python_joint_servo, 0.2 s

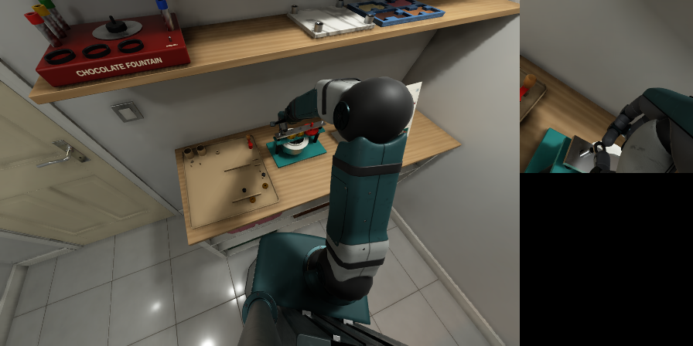R joints -17 29 104 10 0, 624 185 184, -1 0 -100, 96 29 -1, 3, tips 18 33 107, 19 58 108, 6 45 63. Torso joints 704. Base. Head 10 58. Camera 8 184 782, 52 9 -85, 17 -99 0
arm.servo_j([-0.292, 0.502, 1.818, 0.181, 0.002])
arm.gripper.move(0.003)
arm.move_thumb(0.018, 0.033, 0.107)
arm.move_index(0.019, 0.058, 0.108)
arm.move_middle(0.006, 0.045, 0.063)
torso.move(0.704)
base.move(0.000, 0.000, 0.000)
head.move(0.170, 1.015)

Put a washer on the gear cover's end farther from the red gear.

arm.servo_j([-0.285, 0.506, 1.821, 0.170, 0.000])
arm.gripper.move(0.000)
arm.move_thumb(0.018, 0.038, 0.104)
arm.move_index(0.020, 0.051, 0.105)
head.move(0.172, 1.015)
